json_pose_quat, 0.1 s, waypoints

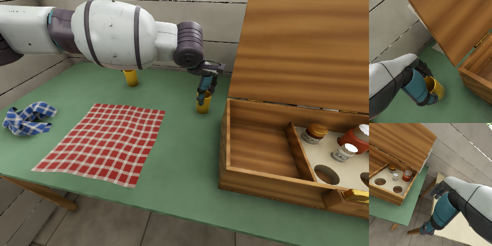R 418 -595 280, 0 0 -100, 100 -4 0, 100, tips 21 -2 154, 30 118 154, 6 118 154. L 757 92 79, -1 0 -100, -97 23 1, 49, tips 22 -20 153, 30 -89 154, 5 -91 154. Base. Camera 252 24 442, 66 21 -72, 30 -95 0
{"right": {"position": [0.418, -0.595, 0.280], "rotation": [0.000, 0.720, 0.694, -0.001], "gripper": 0.100, "thumb": [0.021, -0.002, 0.154], "index": [0.030, 0.118, 0.154], "middle": [0.006, 0.118, 0.154]}, "left": {"position": [0.757, 0.092, 0.079], "rotation": [0.003, 0.622, -0.783, -0.004], "gripper": 0.049, "thumb": [0.022, -0.020, 0.153], "index": [0.030, -0.089, 0.154], "middle": [0.005, -0.091, 0.154]}, "base": [0.000, 0.000, 0.000]}

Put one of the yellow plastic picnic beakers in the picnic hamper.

{"right": {"position": [0.418, -0.595, 0.281], "thumb": [0.021, -0.003, 0.154]}, "left": {"position": [0.757, 0.092, 0.157], "gripper": 0.035, "thumb": [0.023, -0.038, 0.150], "index": [0.030, -0.079, 0.152], "middle": [0.006, -0.083, 0.153]}}
